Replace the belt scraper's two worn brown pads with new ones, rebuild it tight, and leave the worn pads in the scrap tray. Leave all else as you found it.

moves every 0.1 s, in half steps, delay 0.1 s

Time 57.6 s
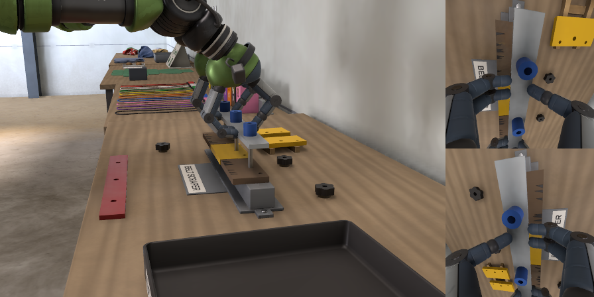C515 R513544446517599503403517483022t500481628i512520630m488520630e411481399 L506544484517599502597483517022t500519628i512480630m488480630e400481513

R467444495 L469444495
R423468486 L425470486
R389496479 L389494479
R379508479 L379506477
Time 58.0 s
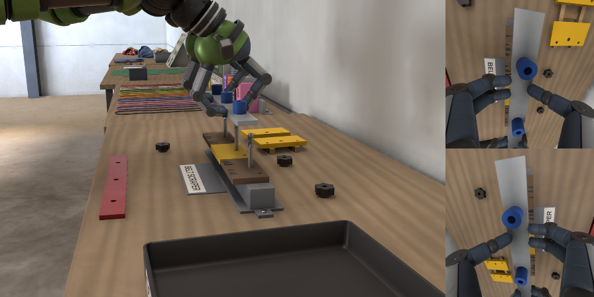C515 R506535445517598503403517483022t500481628i512520630m488520630e407480397 L499535483517599502597483517022t500519628i512480630m488480630e396481514

R385514480 L385512480
R392520481 L392520481
R404534483 L404534483i500513494m500513494
R414552483 L414552483
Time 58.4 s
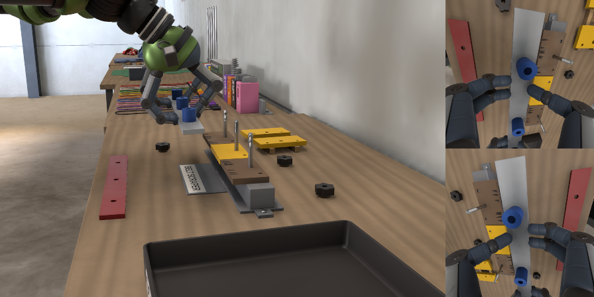C515 R486538441518598503403518483022t500481628i512520630m488520630e394476385 L480538479517598503597482517022t500519628i512480630m488480630e384479524

R433572488 L433572488
R454588491 L454588491
R475596496 L475596496
R488596498 L489596498
